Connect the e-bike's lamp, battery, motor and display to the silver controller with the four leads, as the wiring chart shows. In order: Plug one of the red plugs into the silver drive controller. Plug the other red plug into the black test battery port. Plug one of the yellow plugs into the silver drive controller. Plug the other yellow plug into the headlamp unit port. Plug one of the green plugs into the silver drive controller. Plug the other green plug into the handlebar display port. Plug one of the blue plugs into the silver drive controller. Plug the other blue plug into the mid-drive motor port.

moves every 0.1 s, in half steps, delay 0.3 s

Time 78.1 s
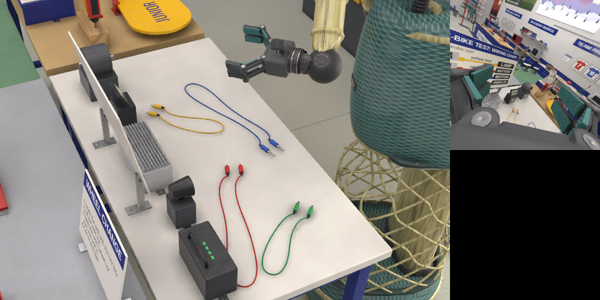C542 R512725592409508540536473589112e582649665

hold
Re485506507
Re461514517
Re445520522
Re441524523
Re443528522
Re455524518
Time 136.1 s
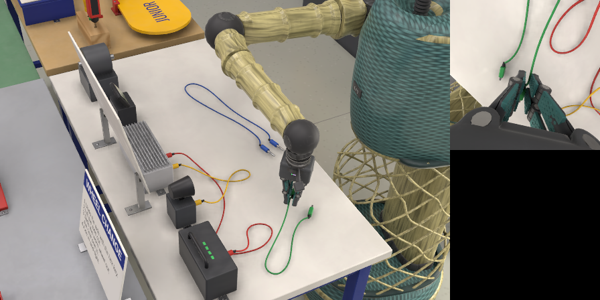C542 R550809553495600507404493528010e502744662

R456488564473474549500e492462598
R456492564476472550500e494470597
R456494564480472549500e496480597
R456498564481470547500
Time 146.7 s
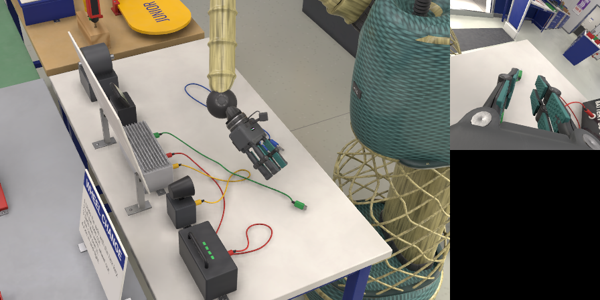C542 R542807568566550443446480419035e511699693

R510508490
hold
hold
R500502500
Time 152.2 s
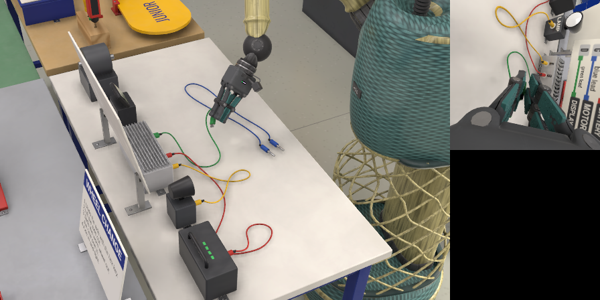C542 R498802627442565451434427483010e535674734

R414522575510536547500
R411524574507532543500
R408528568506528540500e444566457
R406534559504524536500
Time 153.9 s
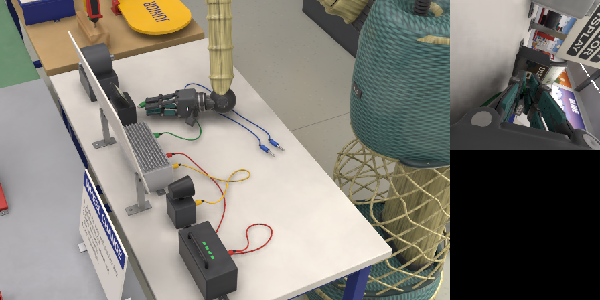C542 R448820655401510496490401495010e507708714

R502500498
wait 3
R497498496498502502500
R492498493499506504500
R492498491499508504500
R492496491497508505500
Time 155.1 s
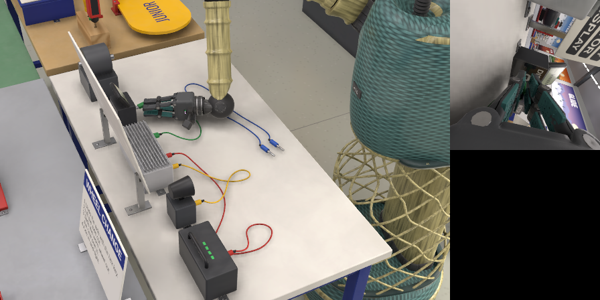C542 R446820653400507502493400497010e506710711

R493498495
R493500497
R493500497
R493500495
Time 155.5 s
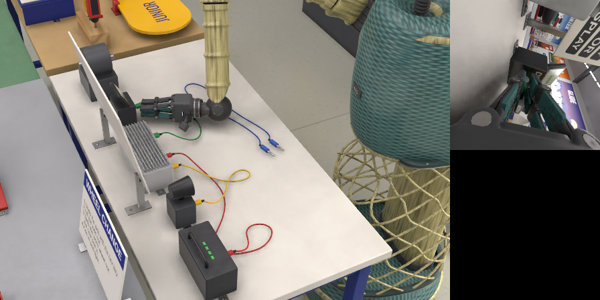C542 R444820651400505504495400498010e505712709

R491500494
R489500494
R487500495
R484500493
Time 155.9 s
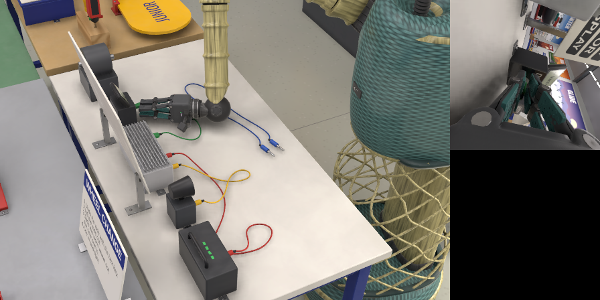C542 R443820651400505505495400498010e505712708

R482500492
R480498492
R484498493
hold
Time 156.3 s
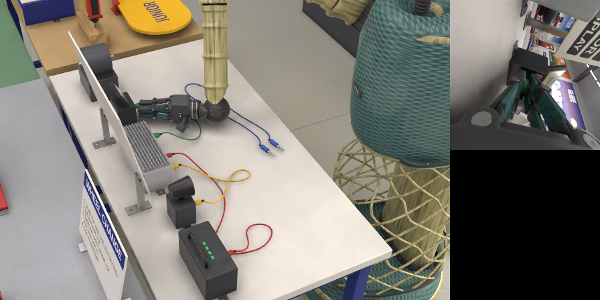C542 R442820651400505506495400497010e505712708

hold
R489498496
R493498497
R498498500
R502498502
hold
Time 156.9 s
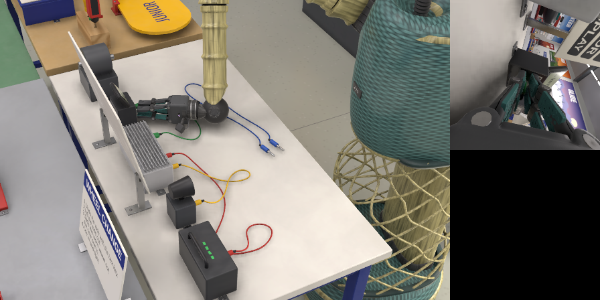C542 R442820650400505506495400498010e505713708

hold
R502498500500500500512
R500498498
hold
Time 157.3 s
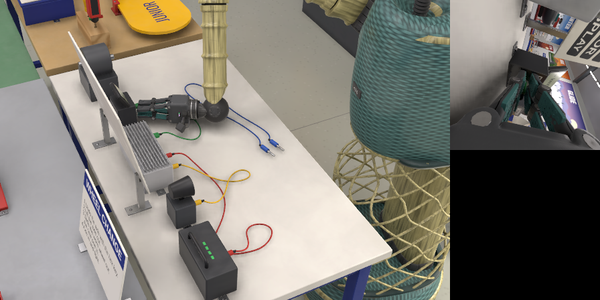C542 R442820650400505504495400498010e505712708

hold
hold
R512500499
R526496499
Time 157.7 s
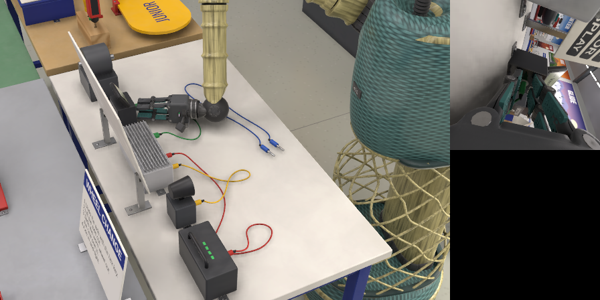C542 R442820650400505505495400498022e505712708

R553488499500498498500e508480498
R578476500497496495500
R582458509493492487500
R573442517487486478500
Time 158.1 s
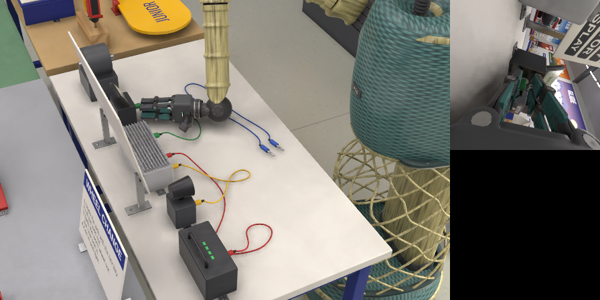C542 R446819650400505504495400498022e505712708

R568438514480478472500
R571444506475472467503
R576458492472466463500
R584472480469458460505
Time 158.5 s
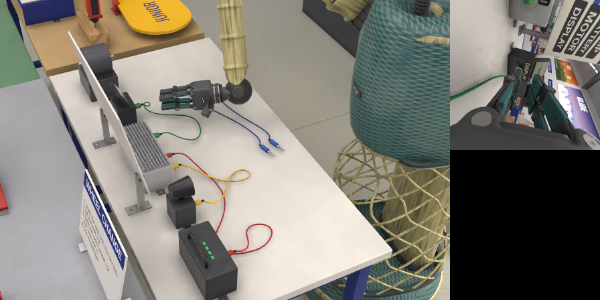C542 R462810653402517495482402504022e511700718

R586482474468452456500
R586488472470450453505
R582494470473448450500
R575498470479448449500
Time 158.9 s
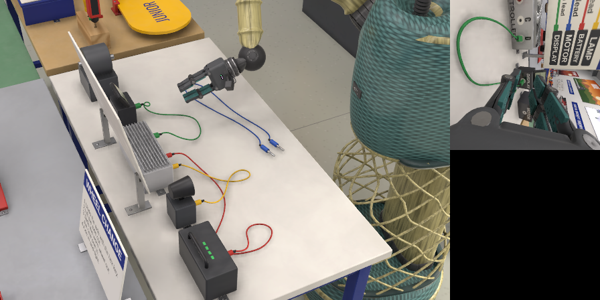C542 R481802650418542460449415515028e531689756

R571500469485448450500
R568502465491446449500
R567504461495444448500
R567508459499444447503
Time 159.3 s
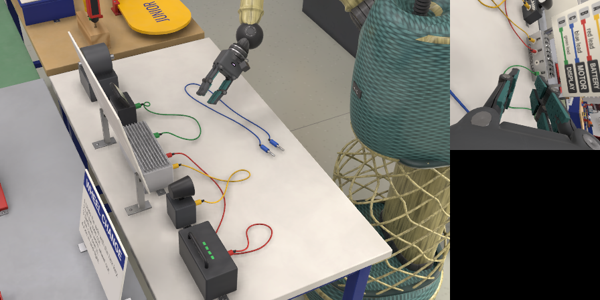C542 R496801645451555432422438506033e541693775

R568514455501442447503
R570516453499442449500e428534442
R571522450494446454500e419560444
R571528450489454459500e415576444
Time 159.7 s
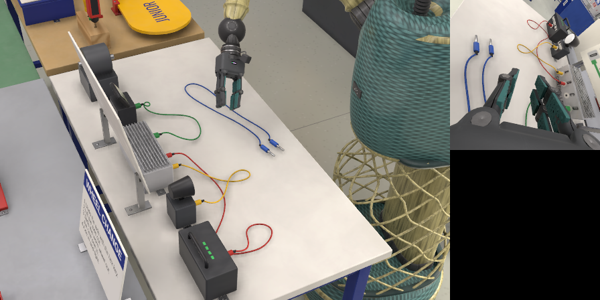C542 R511802637503562422408470473036e541694775

R564530454489466468500e427576452
R549530463489476478500e444568465
R532522475491488488500
R516514486495496495500
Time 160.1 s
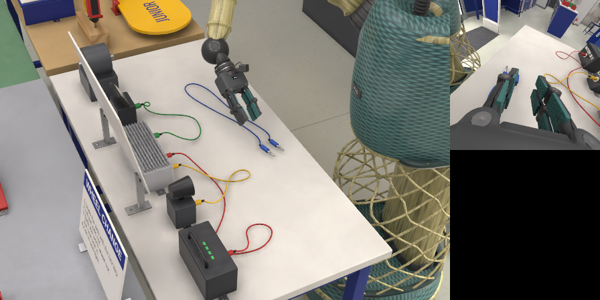C542 R526807627549551429419496442036e526703762

R507506494
R504502497
hold
hold
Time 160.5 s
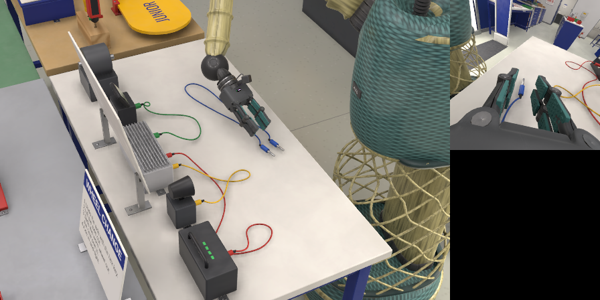C542 R532812622558544431424500435036e517713756

R500502498500498500494
R502510491
R505522487502498500500
R508530482
R510534481
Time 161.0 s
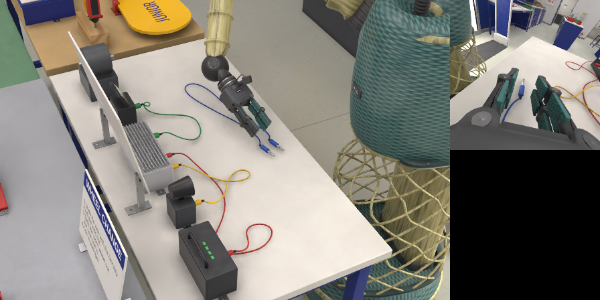C542 R532812622558544432424500435036e517714756

R509534484
R508528488500500500500
R507520492
R503512495
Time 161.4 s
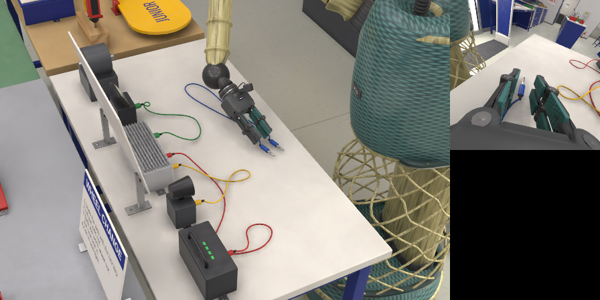C542 R534818618559544433425501434030e513717751

hold
hold
R502504498500500500490
R502504498500500500490
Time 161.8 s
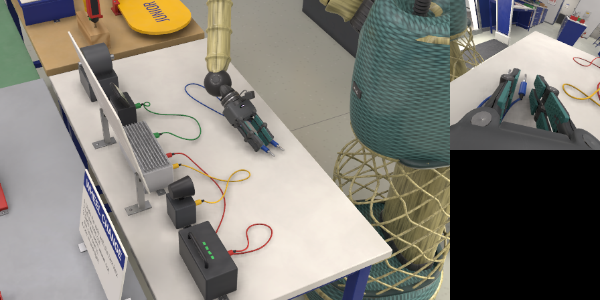C542 R535822617560544433425501434030e511720749

R502504498500500500490
hold
R502504498500500502490
R502504498500500502490
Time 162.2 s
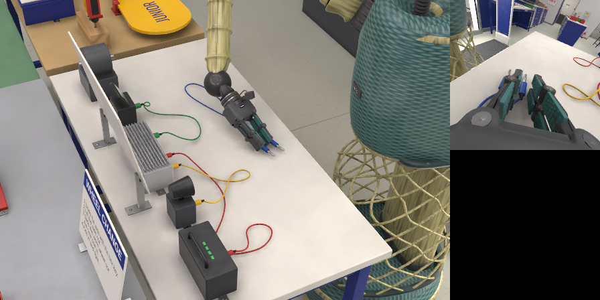C542 R535822617560544433425501434021e511721749

R502504498500500500490
hold
hold
hold
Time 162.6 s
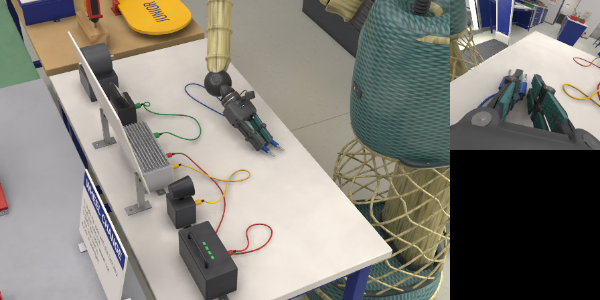C542 R535822617560544433425500434020e511720749

R500504498500500502486
hold
hold
hold
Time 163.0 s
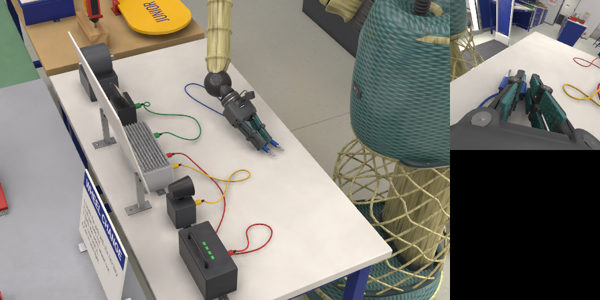C542 R535822617560543433425501434013e511721749

R500494498
R500480498502502502500
R497452496509508504500
R491430498516518507500e542408505
R478428501525530513500e557394510
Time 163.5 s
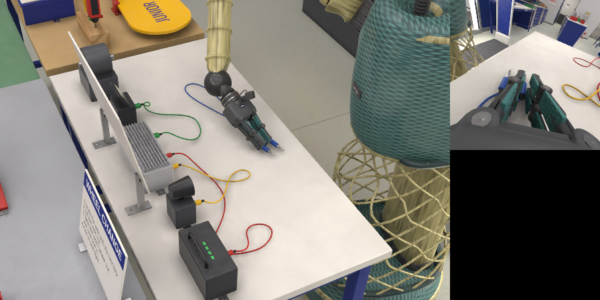C542 R535822617559544433425500434013e511720749

R462438502530540518500e566384502
R445454501531552520500e572370475
R438470499529560522500e575360439
R436482499525568523500
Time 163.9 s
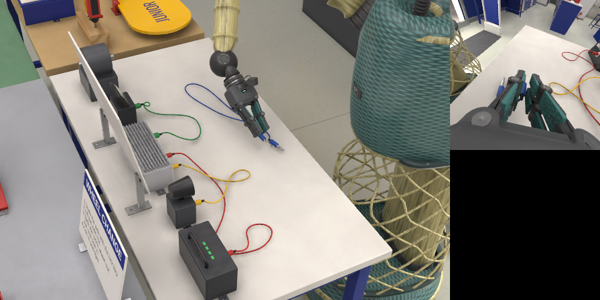C542 R530807617540560431413503452013e523697750

R433490502518574525500
R429498505507578525500
R426502507501578522500e509470437
R424508506490578519500e477508458
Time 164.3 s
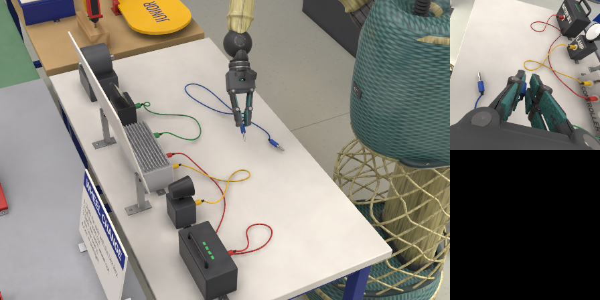C542 R518802617502574433401494491013e534677741

R421512504481576516500e446546477
R415520504472572514500e421582494
R411528503466566513500e408606499
R411538494464558512500
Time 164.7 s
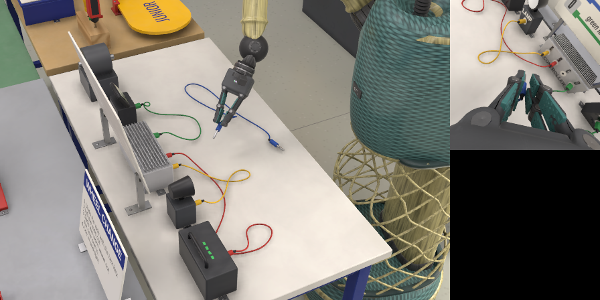C542 R500803618451568445417482552013e534672728

R416542487466548511500
R429540482471534510500
R445532481482520510500
R464522485491510506500e475542479
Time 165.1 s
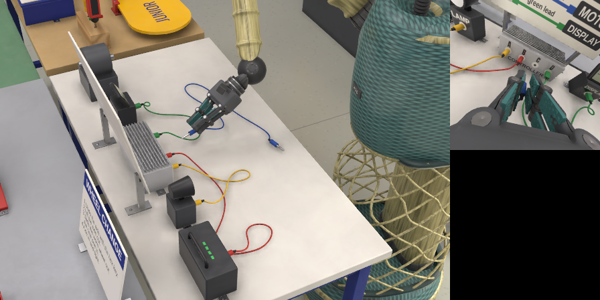C542 R483809617427553456444492583013e520689727

R482512492
hold
R500502498
hold
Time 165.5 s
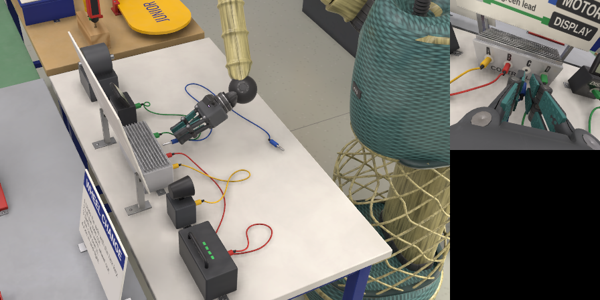C542 R473814614419544461456500590013e510705723

hold
hold
R498500500498500500500
R494500499498502502500
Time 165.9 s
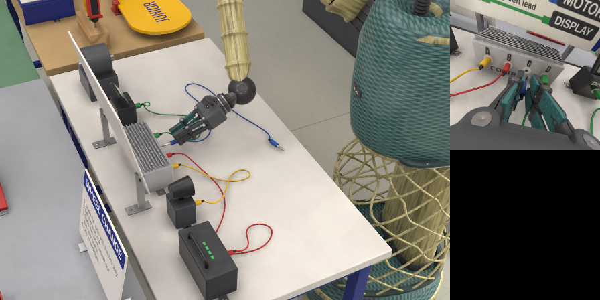C542 R472815613419544461456500590013e510705722

R494500499498502502500
R493500497498500502500
R493500497498500502500
R493500497498500502500
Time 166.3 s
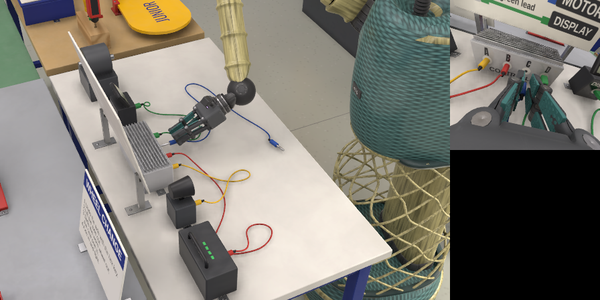C542 R471815613418543461457500590013e509706722

R493500497
R493500495
R493500495
R491500496
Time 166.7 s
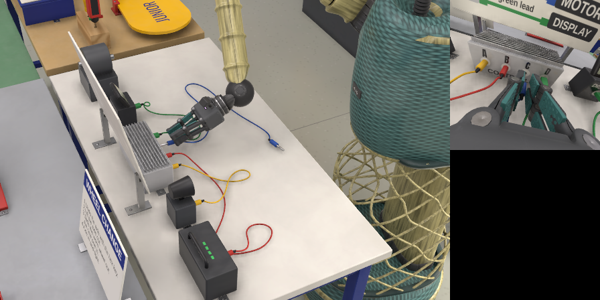C542 R470815613418541461457500590013e509707722

R491500496
R493500497
R493500497
R493498495
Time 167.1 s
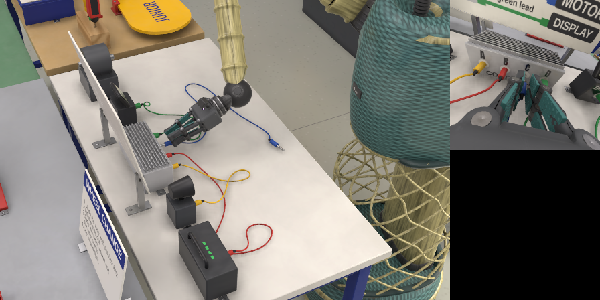C542 R468815612418541461457500590013e509708722

R493498495
R491500496
R491500496
R489500494
